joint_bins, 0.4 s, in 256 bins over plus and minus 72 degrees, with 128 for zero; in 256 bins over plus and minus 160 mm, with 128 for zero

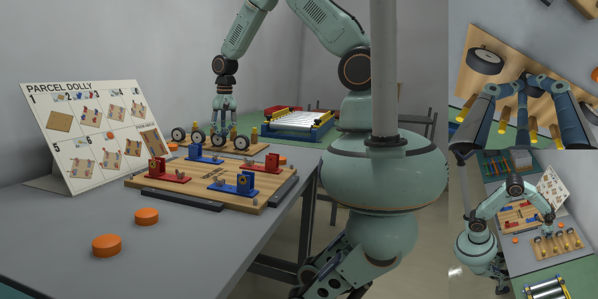R joints 12 31 107 3 34 -14, 453 -96 869, 0 1 -100, 100 0 0, 11, tips 0 -6 144, 16 7 146, -16 8 146. Torso joints 273. Base. Camera -85 1037 1114, 41 -88 -24, -90 -43 2

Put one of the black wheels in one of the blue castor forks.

122 120 131 126 134 135 0 128 128 128 127 129 127 128 129 127 128 128 128 128
